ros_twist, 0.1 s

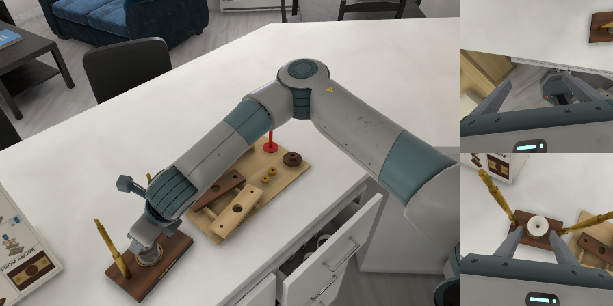R 672 -117 141, 49 2 -87, 5 -100 1, 69. L 590 260 276, 0 0 -100, 0 -100 0, 128. Base. Camera 230 130 829, 43 -58 -70, -84 -54 -7

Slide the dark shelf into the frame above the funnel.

right_twist: {linear: {x: -0.093, y: -0.077, z: -0.017}, angular: {x: -0.07, y: 0.28, z: 0.69}}
right_gripper: {position: 0.076}
left_twist: {linear: {x: -0.003, y: 0.001, z: 0.002}, angular: {x: 0.00, y: 0.00, z: 0.00}}
left_gripper: {position: 0.128}
cmd_vel: {linear: {x: 0.000, y: 0.000}, angular: {z: 0.00}}
